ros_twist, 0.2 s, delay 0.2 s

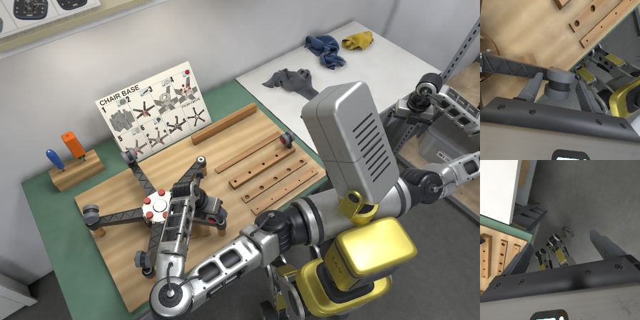R 300 -380 257, 0 0 -100, -57 -82 0, 110. L 238 343 175, 6 -34 -94, -57 -78 24, 65. Base. Camera -231 401 1124, 55 -18 -81, -31 -95 -1

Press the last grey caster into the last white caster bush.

right_twist: {linear: {x: 0.000, y: 0.000, z: 0.000}, angular: {x: 0.00, y: 0.00, z: 0.00}}
right_gripper: {position: 0.110}
left_twist: {linear: {x: 0.083, y: -0.112, z: 0.121}, angular: {x: 0.04, y: -0.06, z: -0.19}}
left_gripper: {position: 0.065}
cmd_vel: {linear: {x: 0.000, y: 0.000}, angular: {z: 0.00}}
